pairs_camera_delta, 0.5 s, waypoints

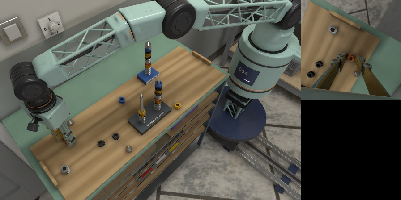R -340 151 915, 0 60 80, -89 -37 28, 43. Camera 858, 0 -60 -80

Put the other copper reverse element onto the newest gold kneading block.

position x=+0 y=+0 z=+0 rotation rx=+0.0 ry=-0.4 rz=+0.3 grip=-21
